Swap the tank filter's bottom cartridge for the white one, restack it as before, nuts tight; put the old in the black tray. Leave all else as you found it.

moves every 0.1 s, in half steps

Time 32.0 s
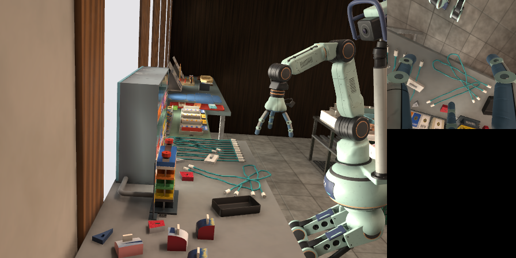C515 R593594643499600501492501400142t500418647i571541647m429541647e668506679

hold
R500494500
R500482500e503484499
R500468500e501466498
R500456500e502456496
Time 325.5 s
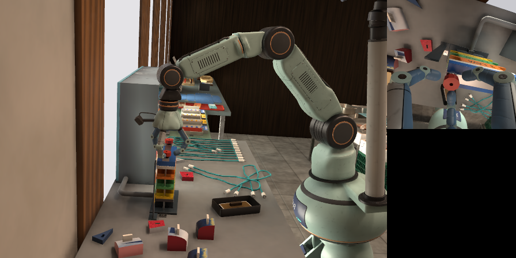C515 R483592535500600500519500598044t500470632i526515632m474515632e563501553

R500500500499390502500
R500500500499392502500
R500500500500390500500
R500500500500390500500
R500500500500388500500
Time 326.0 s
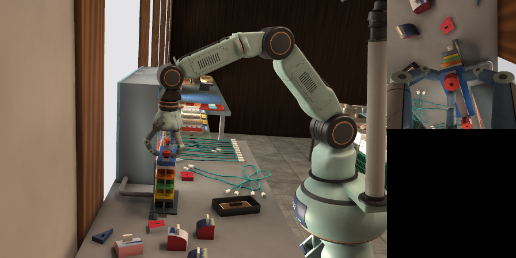C515 R483593535500600500424500565044t500470632i526515632m474515632e563501553

R500500500497390501500
R500500500497390501500
R500500500500392500500
R500500500500390500500
R500500500500390500500
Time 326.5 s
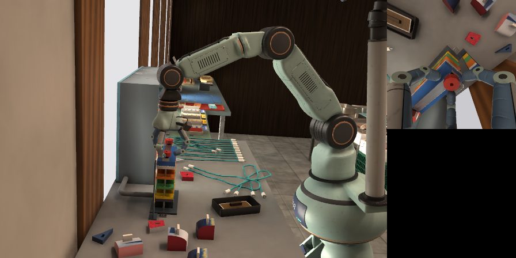C515 R483592535500600500405500468044t500470632i526515632m474515632e563501553

R500500500499388502500
R500500500499388502500
R500500500500390500500
R500500500500390500500
R500500500499390502500
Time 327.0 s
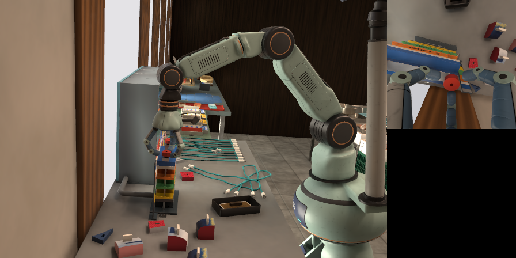C515 R483593535500600500481500402044t500470632i526515632m474515632e563501553

R500500500499390502500
R500500500500390500500
R500500500500390500500
R500500500499390502500
R500500500499390502500
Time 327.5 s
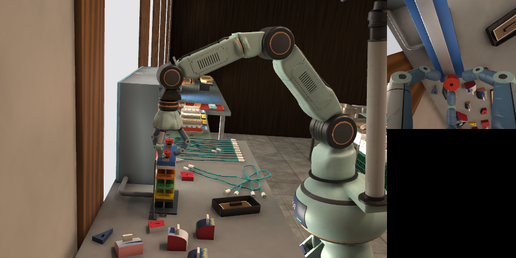C515 R483593535500600500575500434044t500470632i526515632m474515632e563501553

R500500500500396500500t500507500i495497500m505497500
R500500500500436500500t500513500i490494500m510494500
Rt500512500m510494500
Rt500501500i498499500m502499500
R500500500500500500500t500500498i497498497m503499497
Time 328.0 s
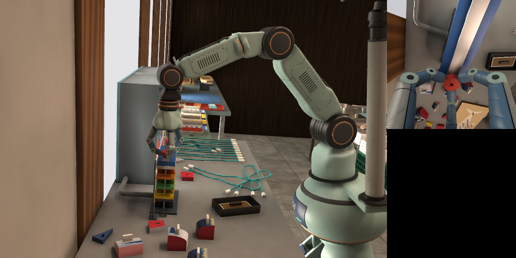C515 R483592535500600500597500478026t500480633i519511633m481510633e563501553

Rt500505495i491495493m509495493
Rt500510493i486492490m514492489
Rm513493491
R500498500500508500500t500508495i488493492
R500498500500546500500m512493492
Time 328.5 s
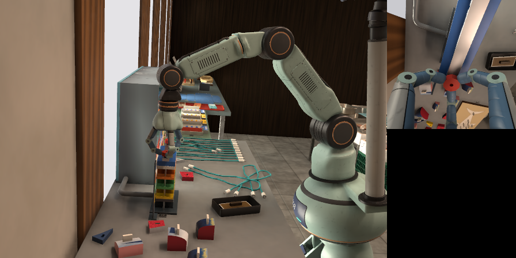C515 R483593535500600500597500476024t500480631i518510631m483510631e563501553

R500498500500588500500
R500498500500606500500
R500498500501610498500
R500498500501610498500
R500498500500612500500
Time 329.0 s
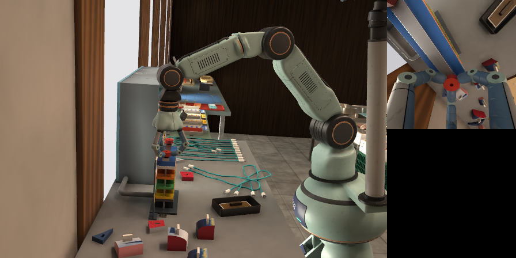C515 R483593535500600500537500407024t500480631i518510631m483510631e563501553

R500498500500610500500
R500498500501610498500
R500498500501610498500
R502498501500610500500
R502498501500610500500
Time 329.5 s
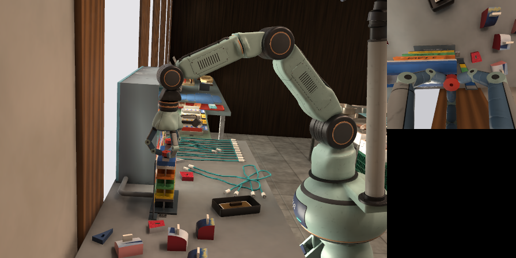C515 R483593535500600500438500422024t500480631i518510631m483510631e563501553

R500498500500610500500
R500498500500610500500
R502498501498610499500
R502498501498610499500
R500498500501610498500i488493491m511492492
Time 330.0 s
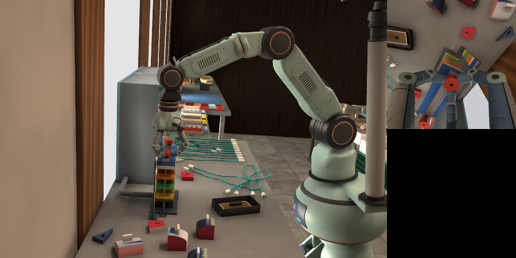C515 R483593535500600500401500514024t500480631i518510631m483510631e563501553

R500498500501610498500
R500498500500610500500
R502498501500610500500
R502498501500610500500
R500498500501612498500
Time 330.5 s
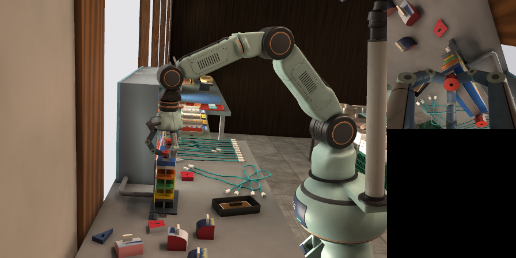C515 R483593535500600500462500593024t500480631i518510631m483509631e563501553

R500498500501610498500
R500498500500610500500
R500498500500610500500
R500498500501610498500
R500498500503604499500t500506496i491494494m508494494
